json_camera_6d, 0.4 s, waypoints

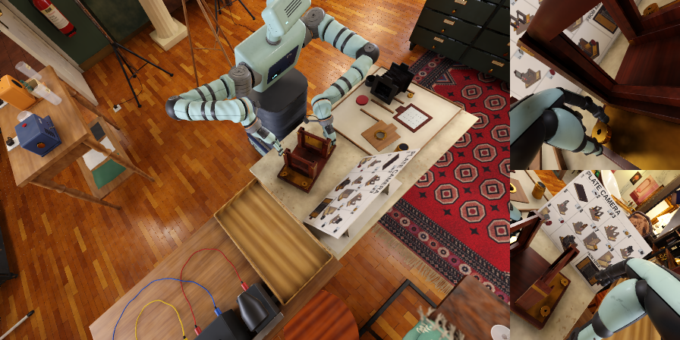R 65 -94 903, 20 40 89, 75 52 -40, 81, tips 13 -10 103, 18 89 104, 3 90 105. L 350 -126 1090, 20 40 89, -43 -78 45, 3, tips -1 -30 105, 26 -53 105, 6 -38 58. Base. Camera 1037, -20 -40 -89
{"right": {"position": [0.065, -0.094, 0.903], "rotation": [0.630, -0.752, 0.196, 0.750, 0.523, -0.403], "gripper": 0.081, "thumb": [0.013, -0.010, 0.103], "index": [0.018, 0.089, 0.104], "middle": [0.003, 0.090, 0.105]}, "left": {"position": [0.350, -0.126, 1.090], "rotation": [-0.880, 0.475, -0.018, -0.432, -0.783, 0.447], "gripper": 0.003, "thumb": [-0.001, -0.030, 0.105], "index": [0.026, -0.053, 0.105], "middle": [0.006, -0.038, 0.058]}, "base": [0.000, 0.000, 0.000]}

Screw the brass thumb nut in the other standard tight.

{"right": {"position": [0.065, -0.094, 0.903], "rotation": [0.630, -0.752, 0.195, 0.750, 0.523, -0.404], "gripper": 0.081, "thumb": [0.013, -0.010, 0.103], "index": [0.018, 0.089, 0.104], "middle": [0.003, 0.090, 0.105]}, "left": {"position": [0.350, -0.126, 1.090], "rotation": [-0.880, 0.475, -0.018, -0.432, -0.784, 0.447], "gripper": 0.016, "thumb": [0.011, -0.021, 0.104], "index": [0.014, -0.062, 0.105], "middle": [0.005, -0.038, 0.058]}, "base": [0.000, 0.000, 0.000]}
